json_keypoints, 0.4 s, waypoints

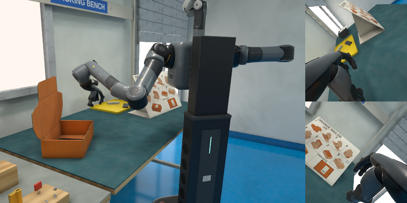R 398 -268 1062, 29 30 -91, 65 64 42, 52, tips 17 12 124, 27 81 124, 6 81 125, -13 40 67. L 207 533 940, 2 0 -100, -81 59 -1, 32, tips 17 -13 110, 27 -80 112, 6 -44 75, -13 -40 66. Base. Camera -1120 600 1299, 93 -28 -24, -28 -96 4
{"right": {"points": [362.9, -304.4, 1170.5, 374.3, -291.2, 1046.4, 421.0, -245.1, 1076.6], "thumb": [16.6, 12.3, 123.8], "index": [26.7, 81.1, 124.4], "middle": [5.6, 80.9, 124.7], "ring": [-13.1, 40.4, 66.6]}, "left": {"points": [204.4, 532.3, 1059.9, 185.4, 548.0, 939.5, 227.9, 517.3, 940.2], "thumb": [16.7, -12.8, 110.4], "index": [26.9, -79.8, 111.7], "middle": [5.6, -43.7, 74.9], "ring": [-13.1, -40.1, 66.4]}, "base": [0.0, 0.0, 0.000]}

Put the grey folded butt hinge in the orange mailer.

{"right": {"points": [363.0, -304.3, 1170.5, 374.4, -291.1, 1046.4, 421.1, -245.1, 1076.6], "thumb": [16.7, 12.0, 123.8], "index": [26.9, 80.4, 124.6], "middle": [5.6, 80.4, 124.8], "ring": [-13.1, 40.4, 66.7]}, "left": {"points": [321.3, 448.3, 1052.4, 317.4, 471.4, 931.8, 344.5, 426.1, 933.8], "thumb": [16.8, -12.9, 110.5], "index": [26.9, -79.7, 111.7], "middle": [5.6, -43.7, 75.0], "ring": [-13.2, -39.9, 66.1]}}
